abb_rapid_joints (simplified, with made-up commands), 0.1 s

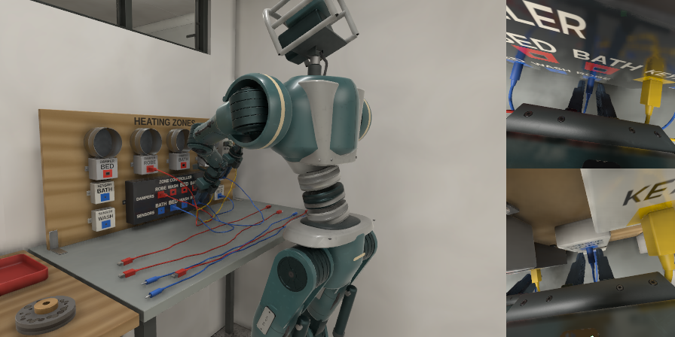R joints 92 30 -114 63 -92 40 -153, 691 -222 954, 52 11 -85, 20 -98 -1, 22. L joints 77 -10 -112 42 -120 57 -99, 634 -36 865, 53 9 -84, 18 -98 0, 22. Torso joints 452. Base. Camera -494 762 1188, 70 -70 -13, -71 -71 2
T_ROB_R: MoveAbsJ [91.6,30.3,-114.0,62.6,-91.9,40.0,-153.0], v10, fine, tool0;
T_ROB_R: g_MoveTo 21.7;
T_ROB_L: MoveAbsJ [77.0,-10.1,-111.6,42.2,-119.7,57.2,-99.0], v10, fine, tool0;
T_ROB_L: g_MoveTo 22.0;
Set_torso [452.4];
Set_base [0.0,0.0,0.0];

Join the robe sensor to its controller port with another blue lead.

T_ROB_R: MoveAbsJ [91.7,30.4,-114.3,62.9,-92.3,39.9,-152.4], v20, fine, tool0;
T_ROB_L: MoveAbsJ [77.0,-10.1,-111.6,42.1,-119.6,57.2,-99.2], v10, fine, tool0;
